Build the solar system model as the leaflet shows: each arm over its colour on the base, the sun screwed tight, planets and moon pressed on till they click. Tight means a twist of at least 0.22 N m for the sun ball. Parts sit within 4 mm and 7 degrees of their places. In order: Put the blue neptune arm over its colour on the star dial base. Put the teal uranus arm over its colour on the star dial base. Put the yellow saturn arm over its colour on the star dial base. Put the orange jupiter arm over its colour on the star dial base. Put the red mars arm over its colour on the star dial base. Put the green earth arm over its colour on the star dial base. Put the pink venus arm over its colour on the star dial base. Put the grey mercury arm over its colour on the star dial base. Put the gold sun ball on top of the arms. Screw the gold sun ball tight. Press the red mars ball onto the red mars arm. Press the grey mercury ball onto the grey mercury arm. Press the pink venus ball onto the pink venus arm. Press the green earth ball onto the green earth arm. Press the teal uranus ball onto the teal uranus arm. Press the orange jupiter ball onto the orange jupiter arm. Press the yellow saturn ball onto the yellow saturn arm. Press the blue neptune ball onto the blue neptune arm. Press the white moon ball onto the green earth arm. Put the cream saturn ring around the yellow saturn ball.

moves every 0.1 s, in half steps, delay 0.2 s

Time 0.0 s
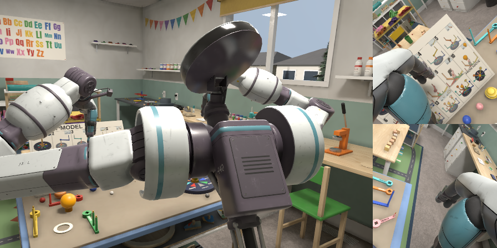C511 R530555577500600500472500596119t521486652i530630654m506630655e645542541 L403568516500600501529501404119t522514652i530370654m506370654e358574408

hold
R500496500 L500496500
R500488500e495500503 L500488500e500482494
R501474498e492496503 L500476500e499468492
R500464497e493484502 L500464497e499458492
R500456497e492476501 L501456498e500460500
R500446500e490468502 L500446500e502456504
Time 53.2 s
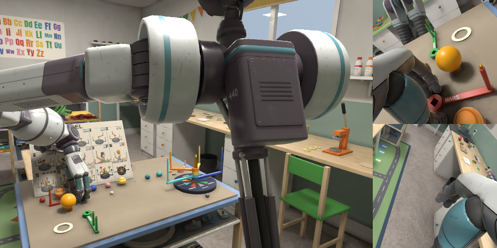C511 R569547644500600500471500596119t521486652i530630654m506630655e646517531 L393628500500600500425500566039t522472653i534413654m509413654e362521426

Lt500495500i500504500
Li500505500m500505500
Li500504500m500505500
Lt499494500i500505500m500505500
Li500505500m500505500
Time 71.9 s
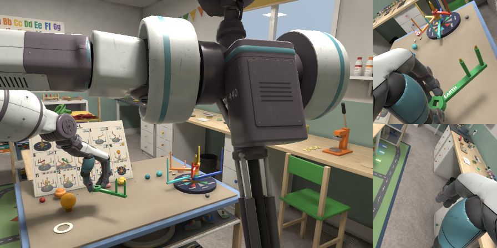C511 R569546644500600500471500596119t521486652i530630654m506630655e646517531 L422595472500600501442500418021t521465653i533423655m508424655e368496356

L569470601500494500500
L575488609500494500500
L578490609500494500500
L581490606500494500500e483540662
L583490603502492501500e494532661
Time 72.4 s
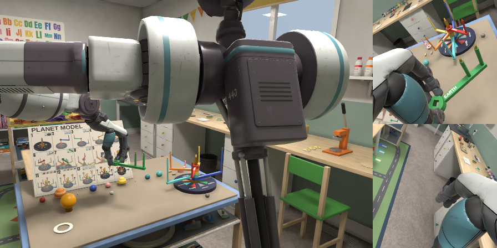C511 R569547645500600500471500596119t521486652i530630654m506630655e646517531 L440583498500600499446500416021t521465653i533423655m508424655e360507387

L587490598502492501500e507530661
L596492590502494501500
L604492581503494500500
L611490571503494500500
L617492560502492501500e550528648
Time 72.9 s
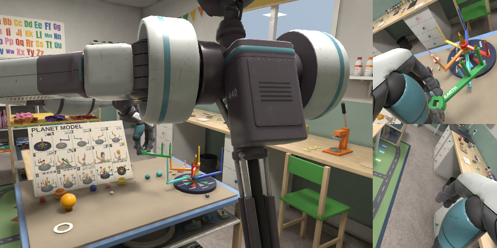C511 R569547644500600500471500596119t521486652i530630654m506630655e646517531 L462581521500600499451499413021t521465653i533423655m508424655e362516429

L620492553502492501500e560524646
L623492550502494501500e571526639
L623496547502494501500e579528633
L620500547503494500500e585526622
L610512541503494500500e585528604
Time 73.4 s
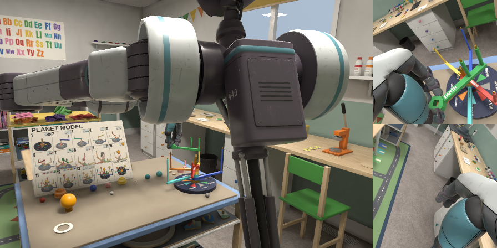C511 R569546645500600500471500596119t521486652i530630654m506630655e646517531 L496579538500600499457499410021t521465653i533423655m508424655e379523466

L579522531e564526570
L547528516503498500500
L516522506
L503508500
hold
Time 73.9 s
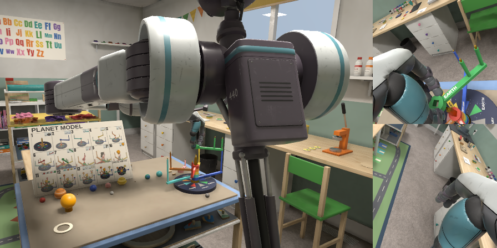C511 R569547645500600500471500596119t521486652i530630654m506630655e647517531 L514583544500600500460500408021t521465653i533423655m508424655e393529483

hold
L499512502
L497526503501502498500
L496538502503502497500
L497544500504502498500
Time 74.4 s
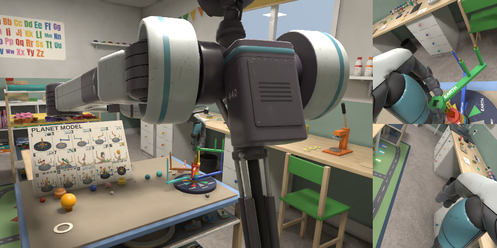C511 R569547644500600500471500596119t521486652i530630654m506630655e647517531 L514585545500600501460501408021t521465653i533423655m508424655e393531482

L500548500
L502550501e502524491
L502548501e504522493
L500542500e504520493
L500534500
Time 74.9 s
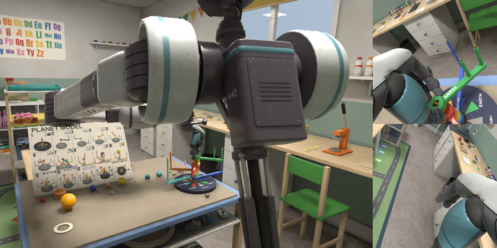C511 R569546644500600500471500596119t521486652i530630654m506630655e647517531 L513597545501600502459503409021t521465653i533423655m508424655e393538479

L500522500t502470490i498517494m500513494
hold
L500506500
hold
hold
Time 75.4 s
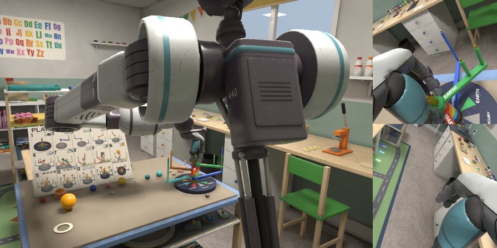C511 R569546644500600500471500596119t521486652i530630654m506630655e646517531 L513603545501600503459503409021t520465653i534423655m508424654e394540478

Lt502477493i498512496m500510496
Lt500492498i499504499m500504499
Lt500501500i500499500m499500500
Lm500499500
Li500499500m500499500
Lt500500499i500499500m500499500
Lt500502500i500497500m500497500
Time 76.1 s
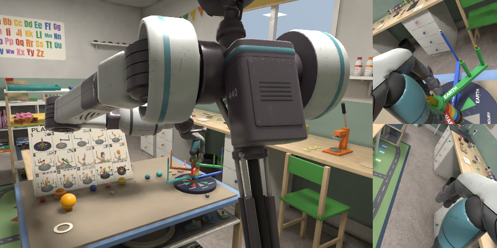C511 R569547644500600500471500596119t521486652i530630654m506630655e647517531 L513603545501600503459503409025t520468653i535422655m508423655e394541478

Lt501506500i499491500m500491500
Lt501508500i499490499m501488499
Lt501504500i499494499m501493500
Lt501500500
Lt500497500
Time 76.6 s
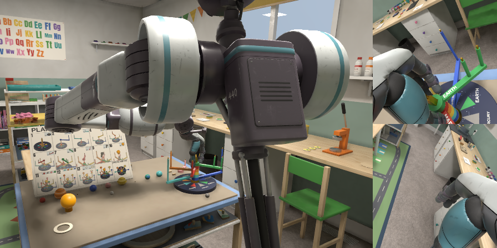C511 R569547644500600500471500596119t521486652i530630654m506630655e647517531 L513604545501600503459503409041t521474653i533412654m509412655e394541478

L500496500
L500474500
L499446502500502500500
L495418512500512500500e487440512
L490408523499524502500e481420513
L483436538497540500500e481426507
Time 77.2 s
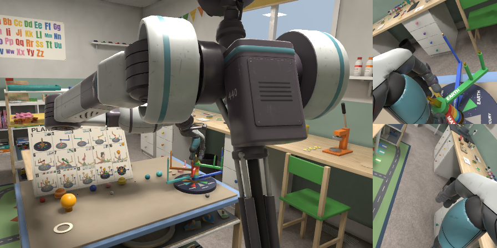C511 R569547644500600500471500596119t521486652i530630654m506630655e647517531 L513594546501600503456503410039t521472653i533412654m509412655e392535479

L478476547497554500500e485442503
L475498554497558500500e492440509
L475502557498558499500e503446515
L476508556498556499500
L477514554498554499500
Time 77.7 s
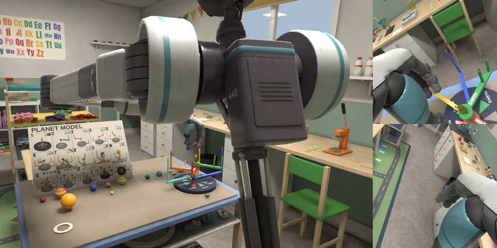C511 R569546644500600500471500596119t521486652i530630654m506630655e647516531 L508585556500600502425501434039t521472653i533412654m509412655e390518482

L477514554498554499500
L478524557498558499500e542550531
L478534557501560498500e556584532
L478544557500562500500e574600534
L475570557499562502500e589582544
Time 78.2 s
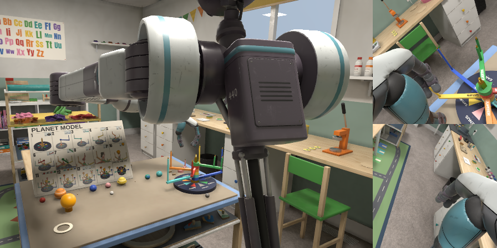C511 R569547644500600500471500596119t521486652i530630654m506630655e647517531 L501591572501600501401501485039t521472653i533412654m509412655e399527489

L478594557499560502500e598554552
L485594540500542503500e577534539
L493570520502520504500e546522521
L495538506502506504500
hold
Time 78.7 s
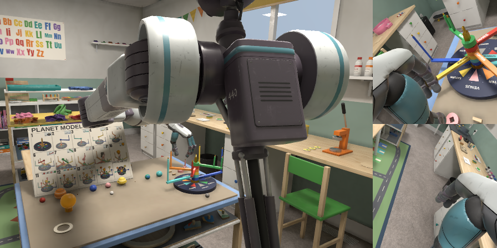C511 R570547645500600500471500596119t521486652i530630654m506630655e647517531 L497611583501600500404501527039t521472653i533412654m509412655e418542499

hold
hold
hold
hold
L499520502
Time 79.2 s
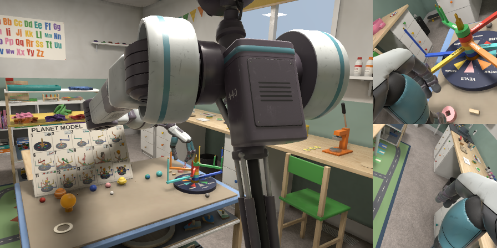C511 R569547644500600500471500596119t521486652i530630654m506630655e646517531 L496613583500600500404500527039t521471653i533412654m509412655e419542499

L497540503
L496560502
L496562505
L499552502e514518499
L500536500e508510499
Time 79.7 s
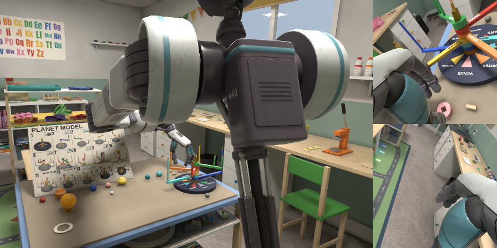C511 R569547644500600500471500596119t521486652i530630654m506630655e647517531 L495622583500600500404500527039t521472653i533412654m509412655e423548498

L500516500
hold
hold
Lt501499500i500501500m500502500
Lt501496500i500504500m500505500
